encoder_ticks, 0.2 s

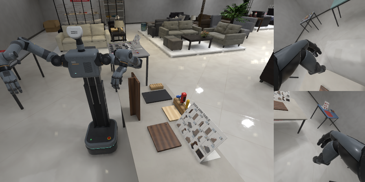R joints 27 125 -15 117 137 -51 -18, 498 -343 1285, 2 0 -100, 82 58 2, 45, tips 17 16 124, 26 78 124, 6 78 124, -15 78 121. L joints 13 79 19 121 98 -85 1, 491 335 1275, -1 0 -100, -82 57 0, 45, tips 17 -16 123, 26 -78 124, 6 -78 125, -15 -78 121. Torso joints 776. Base. Camera 1367 410 1799, -83 6 -56, 8 100 -1
2351,3473,1881,3377,3602,1469,1841,45,17,16,124,26,78,124,6,78,124,-15,78,121,2198,2952,2264,3421,3158,1076,2062,45,17,-16,123,26,-78,124,6,-78,125,-15,-78,121,776,0,0,2048

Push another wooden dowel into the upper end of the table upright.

2352,3475,1881,3379,3603,1469,1842,45,17,15,124,27,77,124,6,78,124,-15,78,121,2195,2950,2268,3420,3158,1075,2061,46,17,-16,123,27,-78,124,6,-78,125,-15,-77,121,776,0,0,2074
